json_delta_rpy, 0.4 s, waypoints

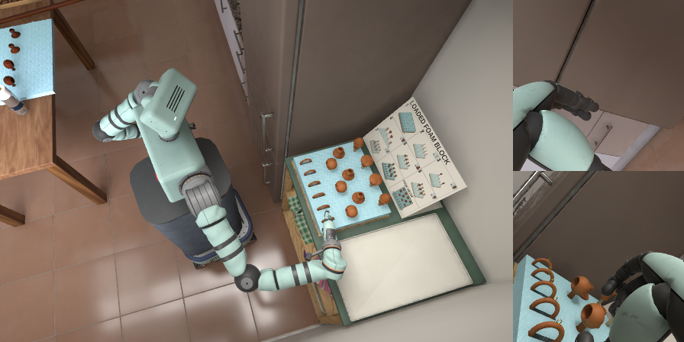R 410 -445 998, 24 50 -83, 48 69 55, 27, tips 13 12 91, 13 67 91, 5 36 62. L 82 383 693, 17 29 -94, -98 8 -16, 81, tips 13 10 103, 18 -89 104, 3 -90 105. Base. Camera 65 -663 2216, 15 39 -91, 90 -43 -3

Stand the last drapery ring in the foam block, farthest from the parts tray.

{"right": {"position": {"x": -28.5, "y": -80.6, "z": -4.7}, "rotation": {"roll": 14.8, "pitch": -13.0, "yaw": -9.6}, "grip": 0.33, "thumb": {"thumb_x": 0.6, "thumb_y": 0.1, "thumb_z": 0.6}, "index": {"index_x": 0.7, "index_y": -0.3, "index_z": -0.1}, "middle": {"middle_x": 0.0, "middle_y": 0.2, "middle_z": -0.7}}, "left": {"position": {"x": 0.9, "y": 0.4, "z": -0.3}, "rotation": {"roll": 0.0, "pitch": 0.1, "yaw": 0.0}}, "base": {"forward": -0.2, "left": 0.4, "turn_left": 0.0}}
